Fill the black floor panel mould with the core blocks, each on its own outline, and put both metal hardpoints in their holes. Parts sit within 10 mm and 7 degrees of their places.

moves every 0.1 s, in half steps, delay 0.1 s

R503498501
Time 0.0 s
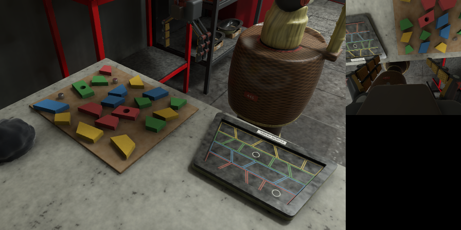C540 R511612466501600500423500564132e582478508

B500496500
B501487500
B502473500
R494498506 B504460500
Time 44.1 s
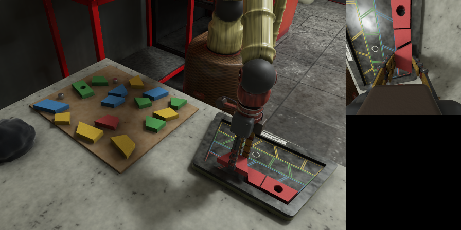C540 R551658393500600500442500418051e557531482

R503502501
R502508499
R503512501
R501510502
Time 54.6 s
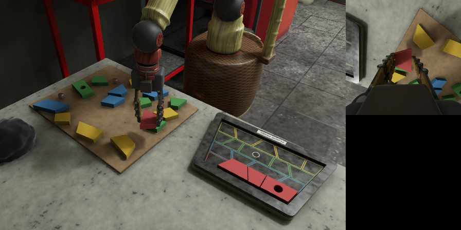C540 R487652428500600500401500516051e530521503

R540496482500540500500
R540496482498538501500
R541496484497538499500
R542496486499538498500
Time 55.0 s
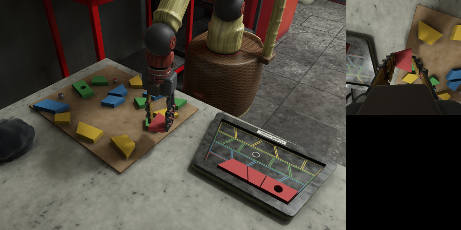C540 R495652424499600500410499543051e534520501

R541496484499538498500
R540496482500540500500
R540496482499540498500
R541496484499538498500
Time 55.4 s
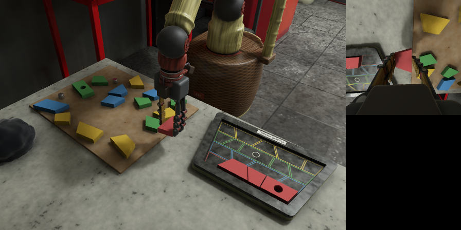C540 R504651420500600500426499567051e537521500

R541498484497538499500
R539498485498540501500
R541498484500540500500
R541498484499538498500
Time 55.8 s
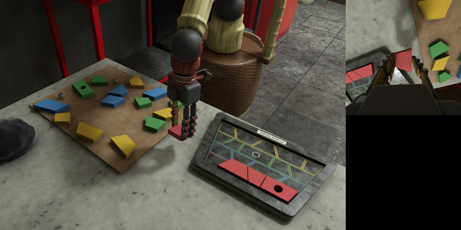C540 R512652416499600500448500585051e541521498

R541500484499538498500
R539502485499538498500
R541502484499540498500
R541502484497540499500
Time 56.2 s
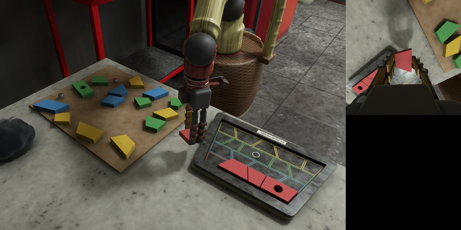C540 R521653413500600500473500596051e544522495

R539502483498538501500
R535504486500538500500
R534506487499540498500
R530506488499540498500
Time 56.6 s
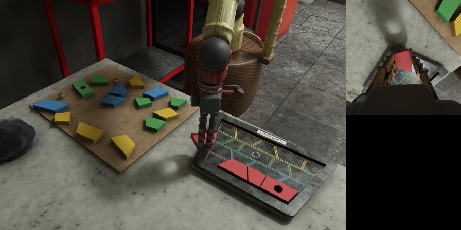C540 R529654409500600500501500600051e548523493

R527506491499538498500
R523506492499538498500
R519506494498538501500
R515504495498538501500
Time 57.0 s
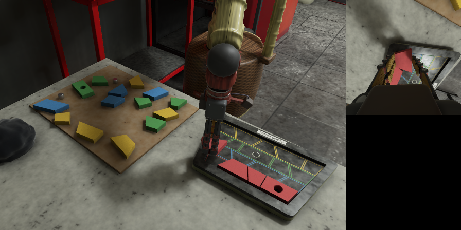C540 R534656406500600500529500596051e549525491

R514504497500538500500
R510502499499534498500
R506502500500526500500
R503498501500516500500
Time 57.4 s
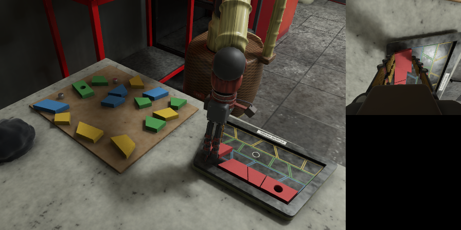C540 R537658405500600500553500585051e550526490

R501498502500508500500
R501496502498504501500
hold
R501496502
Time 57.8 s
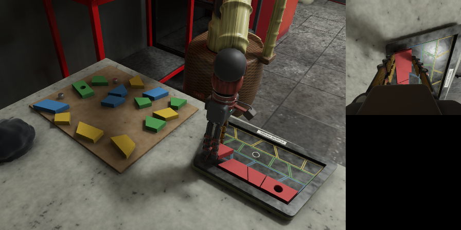C540 R537658405500600500558500582051e551526490

hold
hold
R499496503
hold
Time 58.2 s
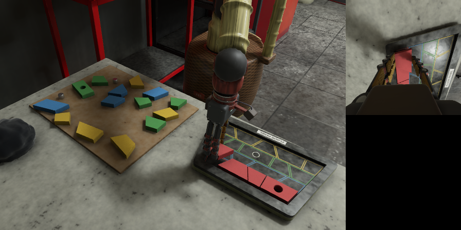C540 R537658405500600500558500582051e551526490

R497494503
hold
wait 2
R501498502
R501500502
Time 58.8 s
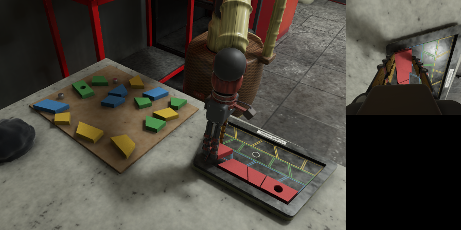C540 R537658405500600500558500582051e550526490

R500502500
R499502498
hold
R498500501
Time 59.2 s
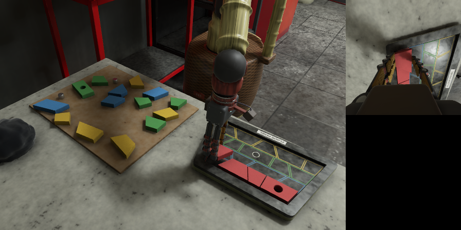C540 R537659405500600500558500582051e550527489

R499504503
R501512502
R502514499
R503512495
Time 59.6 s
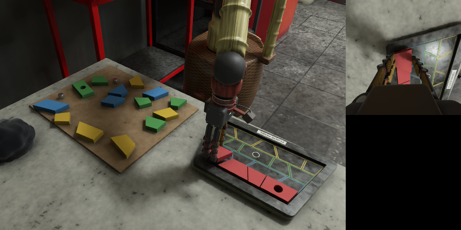C540 R537661404500600500558500582051e550528487

R501510497
R500508500
R497508503
R497506503498502501500
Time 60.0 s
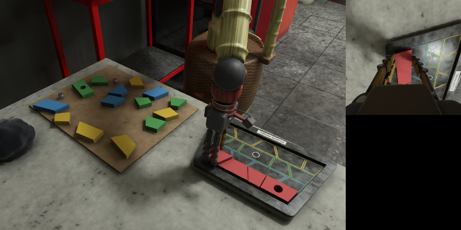C540 R537664403500600500558500582051e550529486

R497504503493502504500
R499502504490500508510
R501498504491500505506
hold
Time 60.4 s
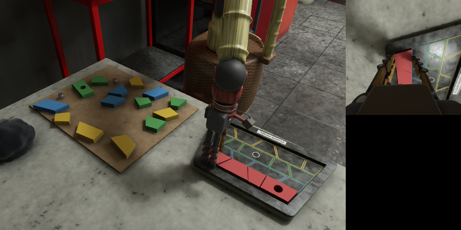C540 R537666404496600495558506581051e551528488

R499496503500500500500
hold
hold
R501494502
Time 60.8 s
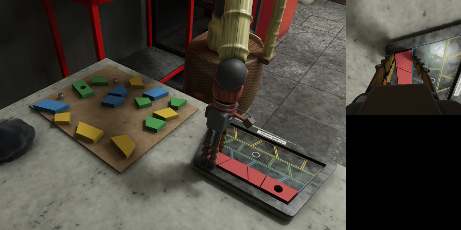C540 R537666404496600495558507581057e551528488

R501484502
R497472505
R486452515500498500500
R469442527500494500500
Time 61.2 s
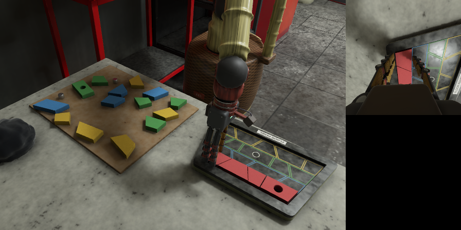C540 R536662404496600495558507581057e551526490

R445444544500492500500
R426462563502492499500
R414480571504492499500
R410490572504492499500
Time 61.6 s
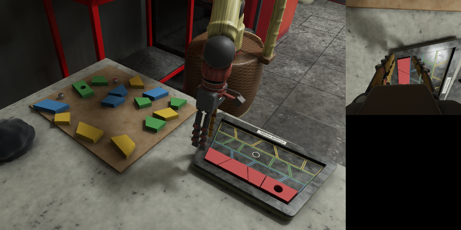C540 R524653414497600495554506584057e545519500

R412496571502492499500
R413498573503492501500
R413496573503490501500
R411496574503490501500
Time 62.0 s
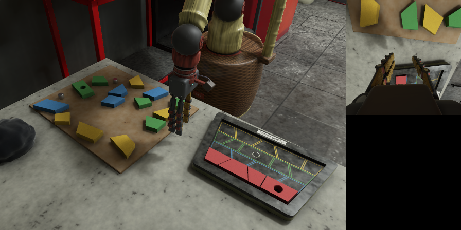C540 R506653428498600496548505587057e538516508

R411496574503492501500
R413498573503492501500
R412498571503492501500
R410496572503490501500
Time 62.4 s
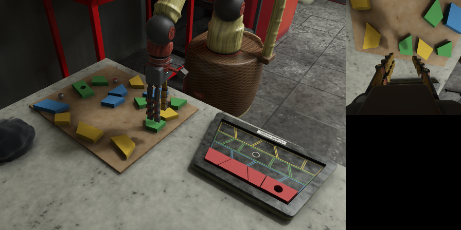C540 R488653443499600496542504590057e531515514

R410496572504490501500
R411498574504492501500
R412502571503492501500
R412504571503492501500
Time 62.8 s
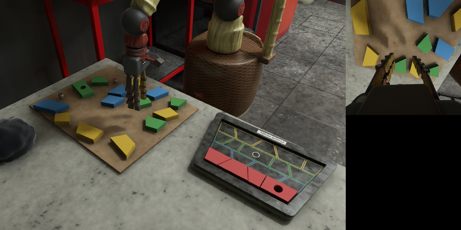C540 R469653458500600498537502593057e523516520

R414510571503490501500
R417516568503490501500
R429522558503492501500
R444522546503492501500
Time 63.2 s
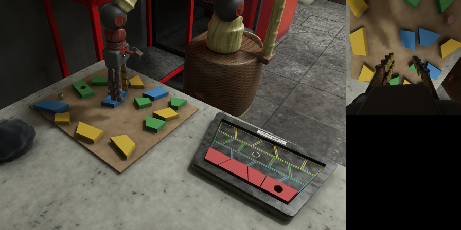C540 R452656472500600499530501595057e513519523

R466520530
R482512516503496501500
R496506508
R499502503
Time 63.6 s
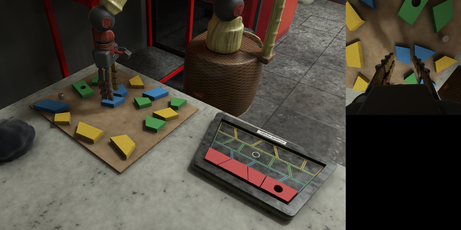C540 R445660477501600500526500596057e509521523

hold
hold
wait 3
R504496499
hold
